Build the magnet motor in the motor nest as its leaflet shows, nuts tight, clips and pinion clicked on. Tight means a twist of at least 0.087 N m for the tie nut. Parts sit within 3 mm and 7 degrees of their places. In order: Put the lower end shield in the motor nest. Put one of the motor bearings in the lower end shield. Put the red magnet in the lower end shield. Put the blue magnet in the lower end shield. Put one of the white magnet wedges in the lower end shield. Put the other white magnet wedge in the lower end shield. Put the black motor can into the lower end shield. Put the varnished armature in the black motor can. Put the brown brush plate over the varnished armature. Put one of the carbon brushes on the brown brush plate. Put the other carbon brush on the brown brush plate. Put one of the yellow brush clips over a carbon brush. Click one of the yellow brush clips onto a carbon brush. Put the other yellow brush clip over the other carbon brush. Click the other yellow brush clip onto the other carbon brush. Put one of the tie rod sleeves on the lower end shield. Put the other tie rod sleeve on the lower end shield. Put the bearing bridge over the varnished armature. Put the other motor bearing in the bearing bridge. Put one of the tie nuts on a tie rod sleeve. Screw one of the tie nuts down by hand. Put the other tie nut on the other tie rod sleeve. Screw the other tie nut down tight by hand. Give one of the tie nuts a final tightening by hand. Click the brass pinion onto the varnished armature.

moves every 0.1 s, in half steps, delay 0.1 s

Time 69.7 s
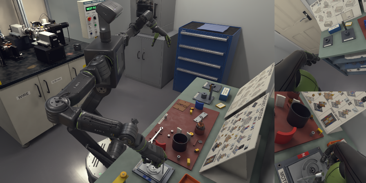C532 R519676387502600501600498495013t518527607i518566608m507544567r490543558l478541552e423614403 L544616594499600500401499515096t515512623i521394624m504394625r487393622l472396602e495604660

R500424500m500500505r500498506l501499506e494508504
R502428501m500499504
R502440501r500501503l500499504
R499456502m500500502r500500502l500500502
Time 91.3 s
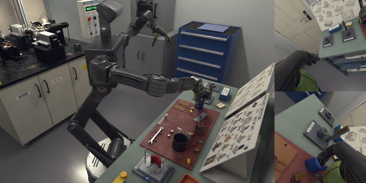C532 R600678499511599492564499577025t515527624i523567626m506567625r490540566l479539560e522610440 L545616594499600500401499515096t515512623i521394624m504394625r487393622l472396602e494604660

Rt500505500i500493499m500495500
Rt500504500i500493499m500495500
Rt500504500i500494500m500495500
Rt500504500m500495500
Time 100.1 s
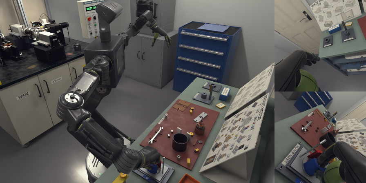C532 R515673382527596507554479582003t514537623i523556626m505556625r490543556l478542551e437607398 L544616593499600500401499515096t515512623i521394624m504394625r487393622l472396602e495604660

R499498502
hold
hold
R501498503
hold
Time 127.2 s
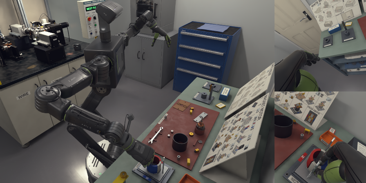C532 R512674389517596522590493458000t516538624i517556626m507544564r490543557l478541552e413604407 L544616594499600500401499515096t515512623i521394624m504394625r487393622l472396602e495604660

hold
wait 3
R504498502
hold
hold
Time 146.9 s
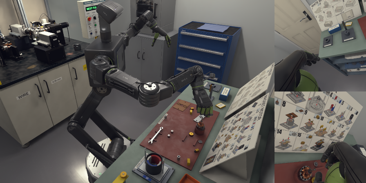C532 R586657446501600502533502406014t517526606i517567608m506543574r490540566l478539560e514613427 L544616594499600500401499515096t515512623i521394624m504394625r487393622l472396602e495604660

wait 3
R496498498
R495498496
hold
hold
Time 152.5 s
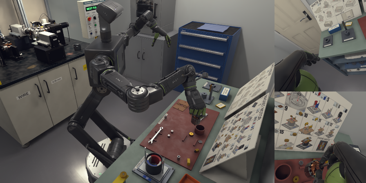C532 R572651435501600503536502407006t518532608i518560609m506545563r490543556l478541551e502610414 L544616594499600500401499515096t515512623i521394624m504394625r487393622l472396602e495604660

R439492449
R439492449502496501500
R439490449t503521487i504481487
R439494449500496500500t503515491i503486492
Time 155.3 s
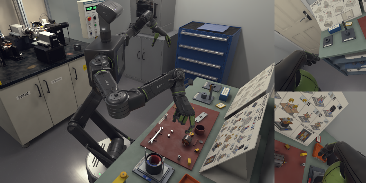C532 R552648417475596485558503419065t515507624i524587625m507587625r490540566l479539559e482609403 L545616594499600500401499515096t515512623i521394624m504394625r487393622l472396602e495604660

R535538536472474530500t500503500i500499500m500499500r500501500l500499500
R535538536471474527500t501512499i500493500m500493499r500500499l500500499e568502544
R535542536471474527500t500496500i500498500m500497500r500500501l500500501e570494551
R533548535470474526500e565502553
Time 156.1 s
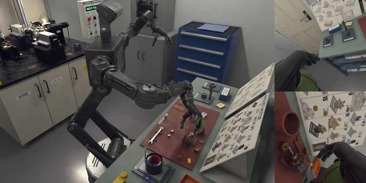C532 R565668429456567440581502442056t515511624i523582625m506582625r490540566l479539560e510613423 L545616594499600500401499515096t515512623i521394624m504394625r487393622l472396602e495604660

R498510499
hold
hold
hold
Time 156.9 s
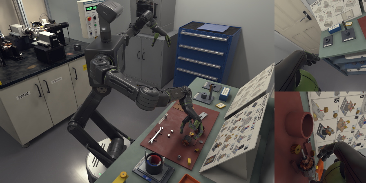C532 R566676429457566438582501443056t515511624i523582625m506582625r490540566l479539560e512618425 L545616594499600500401499515096t515512623i521394624m504394625r487393622l472396602e495604660

R498534499
R498522499
R498508499500500500500
hold
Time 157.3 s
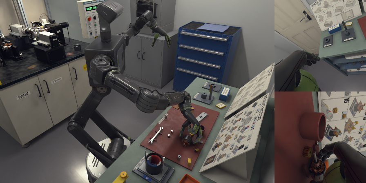C532 R566683429457566438583501444056t515511624i523582625m506582625r490540566l479539560e512622426 L545616594499600500401499515096t515512623i521394624m504394625r487393622l472396602e495604660

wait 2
Rt500506500i501495500m500495500
hold
Rm500495500
Rt500504500i500495500m500495500
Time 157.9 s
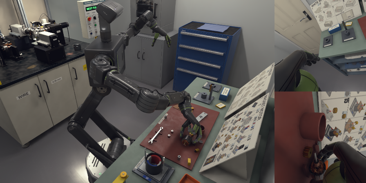C532 R566683429457566438583501444049t515515624i523580625m506578625r490540566l479539560e512622427 L545616594499600500401499515096t515512623i521394624m504394625r487393622l472396602e495604660

Rt500504500i500495500m500495500
Ri500495500m500495500
Rt500499500i500495500m499500500
Rt500501500i500499500m500499500
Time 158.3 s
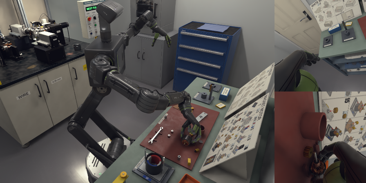C532 R566683429457566438583501444040t515518625i524574625m506574625r490540566l479539560e512622427 L545616594499600500401499515096t515512623i521394624m504394625r487393622l472396602e495604660

Rt501516497i499493499m500492498r500500498l500500499
Rt502533491i498486497m500485495r500500497l501500497
Rt503536488i498483496m499483494
Ri498483495r500500497l501501497
Rt503536488i498481495m499481494r500500497
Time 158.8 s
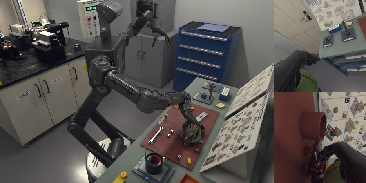C532 R566683429457566438583501444037t516521624i524573625m506572625r490540564l479539557e512622427 L545616594499600500401499515096t515512623i521394624m504394625r487393622l472396602e495604660

Rt503535488r500500497l500500498
R498498499r500500497l500500498
hold
Rr500501497l500501498
hold
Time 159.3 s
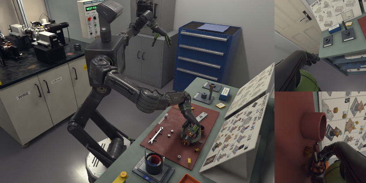C532 R566683429457566438583501444036t516521624i524572625m505572625r490541558l479541553e512622427 L545616594499600500401499515096t515512623i521394624m504394625r487393622l472396602e495604660

hold
Rt502536487r499501498l500501498
R497494501
R497488501
R498480499
R498474499t503539485i498479494m500480492r500501500
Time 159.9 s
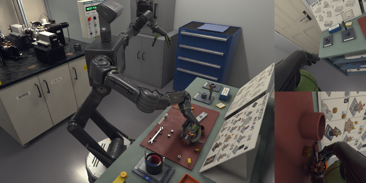C532 R566682429457566438583501444036t516521624i524572625m505572625r490542556l478542551e512622426 L545616594499600500401499515096t515512623i521394624m504394625r487393622l472396602e495604660

R498470499t503541483i497478493m500479491
R498468499
R498474499e504480500
Re506486502
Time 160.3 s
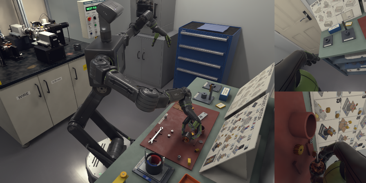C532 R566676429457566438583501444036t516521624i523572625m505572625r490543556l478542551e511619425 L545616594499600500401499515096t515512623i521394624m504394625r487393622l472396602e494604660

hold
hold
hold
R499474502503500497500
R502452505509502493500
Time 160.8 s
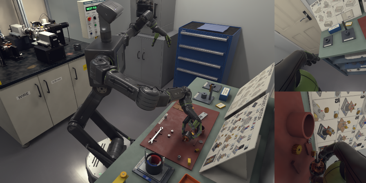C532 R566676429457566438583501444036t516521624i523572625m505572625r490543556l478542551e512617425 L545616594499600500401499515096t515512623i521394624m504394625r487393622l472396602e495604660

R508442508521502485500
R512450512531502478500
R517460511538504472500t502541484
R517472511538504470500
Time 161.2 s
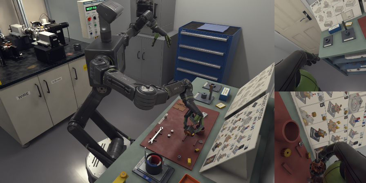C532 R568666431464578449582501443036t516521624i523572625m505572625r490543556l478542551e508613421 L545616594499600500401499515096t515512623i521394624m504394625r487393622l472396602e495604660

R517480511538504470500
R516484513538504470500
R516486513538502470500
R516486513538502470500e463502474
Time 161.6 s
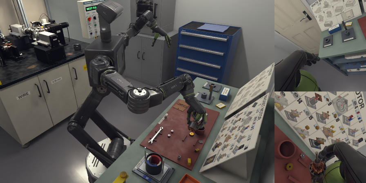C532 R573662435482595475580500441036t515521624i523572625m505572625r490543556l478542551e501613414 L545616594499600500401499515096t515512623i521394624m504394625r487393622l472396602e495604660

R514486512538504470500e464504476
R515486511536504470500e462510478
R514488512536502470500e458510476
R516488513537502468500
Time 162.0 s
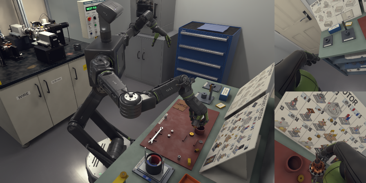C532 R577660439503600503579499439036t515521624i523572625m505572625r490543556l478542551e493615409 L545616594499600500401499515096t515512623i521394624m504394625r487393622l472396602e494604660

R516492513537502468500
R516494513537502468500
R516506513535502467500
R516520513534502471500
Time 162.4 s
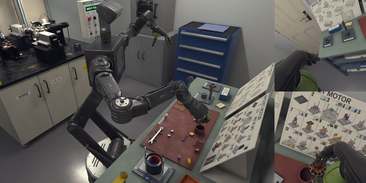C532 R582658443527592529578498437036t515521624i523572625m505572625r490543556l478542551e484618405 L545616594499600500401499515096t515512623i521394624m504394625r487393622l472396602e495604660

R509532510524502480500
R504536506514502486500
R501524503
R497506501
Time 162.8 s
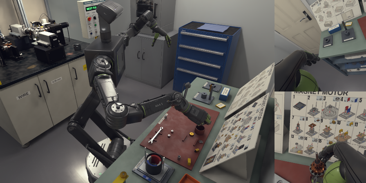C532 R586664445541579545576497435036t514521624i523572625m505572625r490543556l478542551e479623404 L545616594499600500401499515096t515512623i521394624m504394625r487393622l472396602e495604660

hold
hold
R500508500504500502500
R502518501506500502500
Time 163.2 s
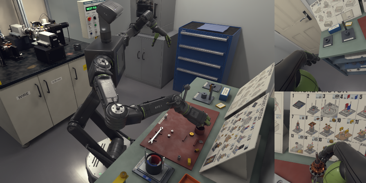C532 R586666445542579545576497435036t514521624i523572625m505572625r490543556l478542551e479624404 L545616594499600500401499515096t515512623i521394624m504394625r487393622l472396602e495604660

R500528500
R499530502
R497526501
R498516499e503504503
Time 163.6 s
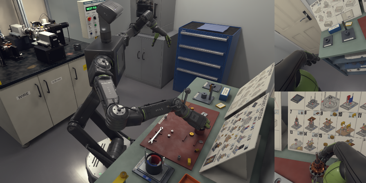C532 R586672445541578547576499435036t514521624i523572625m505572625r490543556l478542551e480627405 L545616594499600500401499515096t515512623i521394624m504394625r487393622l472396602e495604660

R496514498e504498502
R498520499
hold
Rt504542483i498481495m500481493
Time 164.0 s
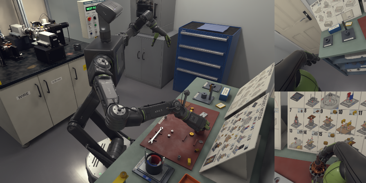C532 R586673445542578547576498435036t514520624i523571625m505571625r490543556l478542551e480627405 L544616594499600500401499515096t515512623i521394624m504394625r487393622l472396602e495604660

R498516499
hold
hold
R498508499
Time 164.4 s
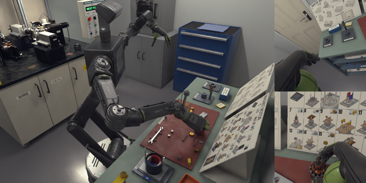C532 R586674445542577547576498435036t514520624i524570625m506571624r490543556l478542551e480627405 L544616594499600500401499515096t515512623i521394624m504394625r487393622l472396602e495604660

R498500499
R500492500
R498488499
R497488501
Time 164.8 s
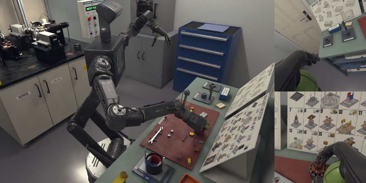C532 R586673445541578547576499435036t514520624i524571625m505571625r490543556l478542551e480626405 L545616594499600500401499515096t515512623i521394624m504394625r487393622l472396602e495604660

hold
hold
Rt506542483i498480494m500480492
hold
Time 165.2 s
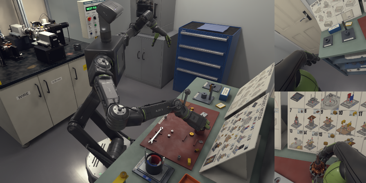C532 R586672446541578547576499435036t513521624i524571625m505572625r490543556l478542551e480626405 L545616594499600500401499515096t515512623i521394624m504394625r487393622l472396602e495604660

hold
R498496499500500506500
R498496499500500511500
R500498500501500509500
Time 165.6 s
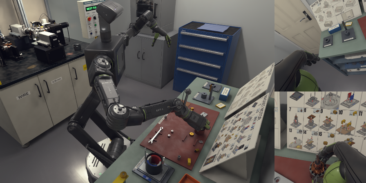C532 R586672445539579547576501435036t514521624i524571625m506572625r490543556l478542551e480626405 L545616594499600500401499515096t515512623i521394624m504394625r487393622l472396602e495604660

hold
R497498501
R497498501
R496498500
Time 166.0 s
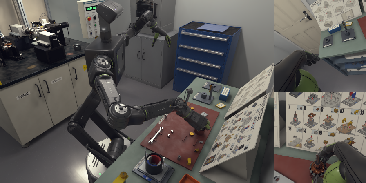C532 R586673446536580547576504435036t514521624i524571625m506572625r490543556l478542551e482625405 L545616594499600500401499515096t515512623i521394624m504394625r487393622l472396602e495604660

R496498500t507542483i497479493
R498498499
hold
hold
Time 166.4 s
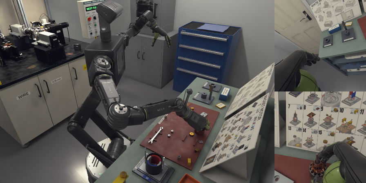C532 R586673445536580547576504435036t515521624i524571625m506571625r490543556l478542551e482625405 L545616594499600500401499515096t515512623i521394624m504394625r487393622l472396602e495604660

R500496500
R499498502
hold
hold
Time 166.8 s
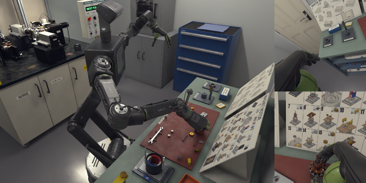C532 R587673446536580547576504435036t515521624i524571625m506571625r490543556l478542551e482625405 L545616594499600500401499515096t515512623i521394624m504394625r487393622l472396602e495604660

R496496500
hold
R497498501
hold
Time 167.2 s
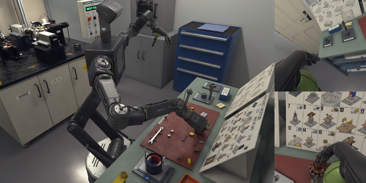C532 R586673445536580547576504435036t515521624i524571625m506571625r490543556l478542551e482625405 L545616594499600500401499515096t515512623i521394624m504394625r487393622l472396602e495604660

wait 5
R497496503
hold
hold
R497498501
R497502501
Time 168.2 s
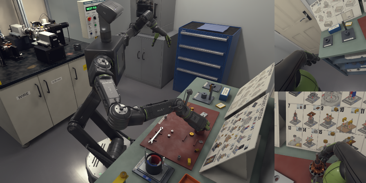C532 R586674446536580547576504435036t515521624i524571625m506571625r490543556l478542551e482626405 L545616594499600500401499515096t515512623i521394624m504394625r487393622l472396602e495604660

R497504503
R497502503
hold
hold
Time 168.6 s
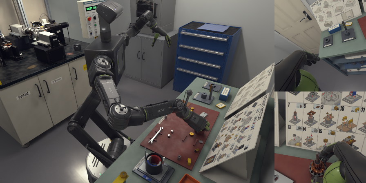C532 R586675446537580547576504435036t515521624i524571625m506571625r490543556l478542551e482626405 L545616594499600500401499515096t515512623i521394624m504394625r487393622l472396602e495604660

hold
R497500501t504538485i497480494m500482494
R497502501t504536487i497482495m500483495
R497504503t504534488i498483495m500485495
R498506504t502526493i498487497m500489497
Rt501509498i499495499m500496499
R497506501t500499500i500501500m500501500
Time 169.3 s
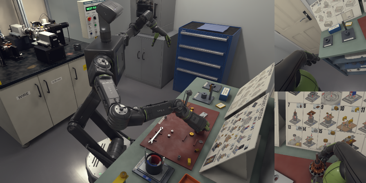C532 R586675446537580547576503435036t515520624i524572625m506571624r490543556l478542551e482626406 L544616594499600500401499515096t515512623i521394624m504394625r487393622l472396602e495604660

Rt500497500i500503500m500503501
Rt500496500i500505500m500505501
Rt501487499i500515500m500517501r500499502l500498504
Ri500511500m500520501r500498506l500499503
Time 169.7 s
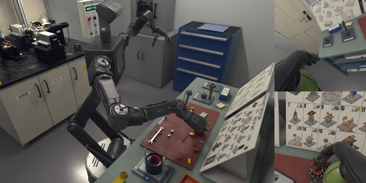C532 R586675446537580547576503435042t515516624i523575625m506573624r490543556l478542551e482627406 L544616594499600500401499515096t515512623i521394624m504394625r487393622l472396602e495604660

Rt500493500m500514501r500500505l501498506
R498496499t499500500m500501500r500499503l501499504
R496488498m500495500r500500502l500500503
R496476498t500502500r500500502l500500502
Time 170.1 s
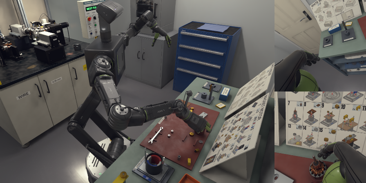C532 R586676446536580547576504435067t515506624i523586625m506590625r490541562l479539557e482627406 L545616594499600500401499515096t515512623i521394624m504394625r487393622l472396602e495604660

R498460499r500500502
R499448502497498501500r500500502
R499440502488498508500r500500502l501500501
R499436502479500515500r500500502e532466507
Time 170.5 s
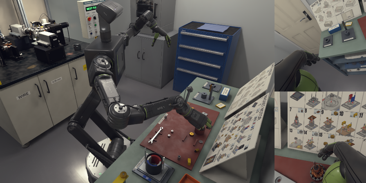C532 R586669446536581547576504435063t515508624i523586625m506586625r490541564l478539559e482624405 L544616594499600500401499515096t515512623i521394624m504394625r487393622l472396602e495604660

R500444504469500522500r500499501e548464516
R500456504466498525500r500499501e555468523
R501466503468498524500e551470523
R499474502474500520500
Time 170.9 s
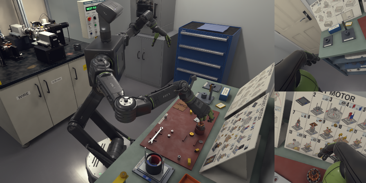C532 R586658446523593529576502435063t515508624i523586625m506586625r490540566l479539559e490617408 L545616594499600500401499515096t515512623i521394624m504394625r487393622l472396602e495604660

R499484502485500511500
R497492501494500504500
hold
hold
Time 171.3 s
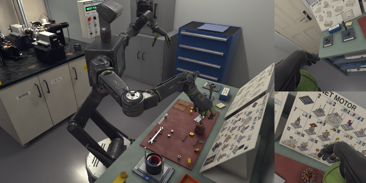C532 R586655446514597517576501435063t515508624i523586625m506586625r490540566l479539559e496614411 L545616594499600500401499515096t515512623i521394624m504394625r487393622l472396602e495604660

hold
hold
R500500500
hold
hold
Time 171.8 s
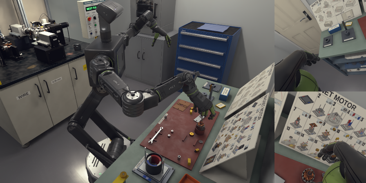C532 R586655446514597518576501435063t515508624i523586625m506586625r490540566l479539559e496614411 L545616594499600500401499515096t515512623i521394624m504394625r487393622l472396602e495604660

hold
Ri500501500m500499500
Rt500495501i498506501m500489498
Rt500488501i495513501m499467479
Rt500483500i494516499m500462461
Rt500485498i494512497m501474456
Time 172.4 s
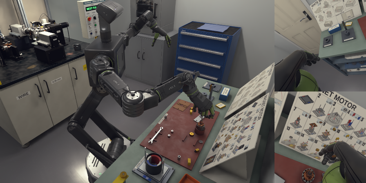C532 R586655446514597518576501435064t515499625i520597627m505561613r490540566l479539559e496614411 L545616594499600500401499515096t515512623i521394624m504394625r487393622l472396602e495604660

Rm501490472
hold
Rm500499496
hold
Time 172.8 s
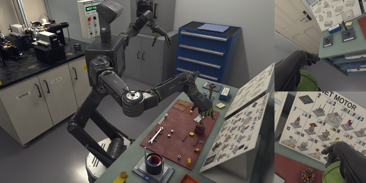C532 R586655446514597518576501435070t515488623i515602625m506543576r490540566l479539559e496614411 L545616594499600500401499515096t515512623i521394624m504394625r487393622l472396602e495604660

R498496499494500504500t500511501i499488500
R501494503484500513500
R504496506477500519500t500513501i500489499
R503506508477500519500t500510496i500490487
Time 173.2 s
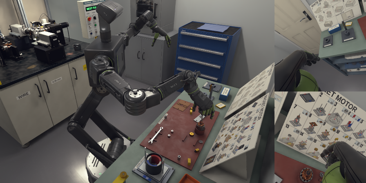C532 R586655446508599510576501435054t515498624i515591625m506543575r490540566l479539559e499613412 L544616594499600500401499515096t515512623i521394624m504394625r487393622l472396602e495604660

R500510504481500514500t500512489i501488482
R499504502t501513483i501490485
Rt501510486i502491493
Rt501512492i501490499
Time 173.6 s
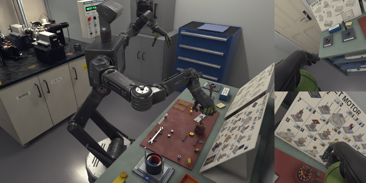C532 R586656447500600500576500435031t516514611i516577608m506543575r490540566l479539559e505612417 L545616594499600500401499515096t515512623i521394624m504394625r487393622l472396602e495604660

Rt501510497i501495500
Rt501504499i501495500
Rt500501500
Ri500498500
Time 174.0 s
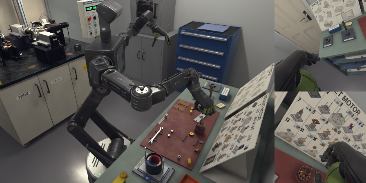C532 R586656447500600500576500435017t517523606i517568608m506543575r490540566l479539559e505612417 L545616594499600500401499515096t515512623i521394624m504394625r487393622l472396602e495604660

Rt500503500
Rt500500499i500499500
Rt500503499i500496499m500500498r500500499l500500499
Rt500501500i500498500m500500499r500500499l500499500
Rt501505499i501496498m500500498r500500498l500500499
